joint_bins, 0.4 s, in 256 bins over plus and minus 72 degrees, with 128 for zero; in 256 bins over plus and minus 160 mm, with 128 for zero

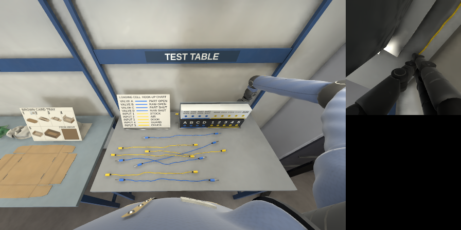R joints 83 50 -111 62 -62 7 75, 860 -621 37, 3 0 -100, 87 49 3, 0, tips 0 27 173, 15 32 192, -15 28 191. Torso joints 889. Base. Head -1 48. Camera 137 -10 853, 66 -1 -75, -2 -100 -1

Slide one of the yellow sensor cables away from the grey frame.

127 129 128 119 127 133 119 0 128 125 129 128 128 128 128 121 125 128 128 128 128 128 128
